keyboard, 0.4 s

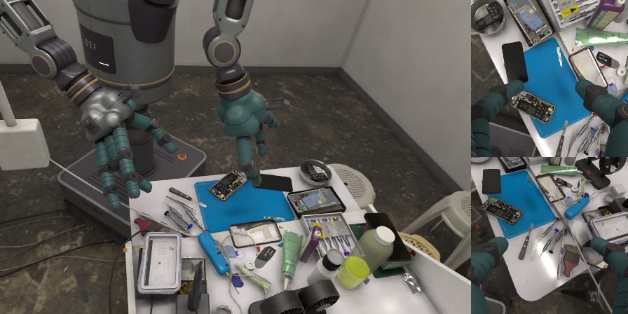R -114 629 618, 73 64 -24, -21 -13 -97, 149, tips 0 -90 232, 37 164 206, 0 87 234, -37 164 207. L 169 619 659, 43 90 -8, -19 1 -98, 93, tips 0 62 232, 37 -161 210, 0 -59 235, -37 -164 207. Camera 789, 11 67 73, 99 -16 0

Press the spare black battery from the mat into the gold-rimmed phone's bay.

esc
